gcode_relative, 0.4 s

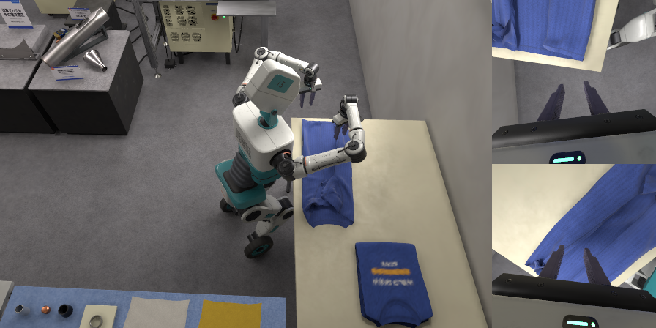R 468 -103 895, 0 0 -100, -100 -6 0, 46. L 434 186 884, 0 1 -100, -97 23 0, 46. Base. Camera -522 -1001 2446, 24 51 -83, 89 -45 -2

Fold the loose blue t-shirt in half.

T1 G91 G1 X29.3 Y21.0 Z-6.2 A-0.1 B0.0 C12.7 S46.2
T2 G91 G1 X-11.1 Y-17.0 Z-6.1 A-0.3 B0.3 C16.2 S45.9
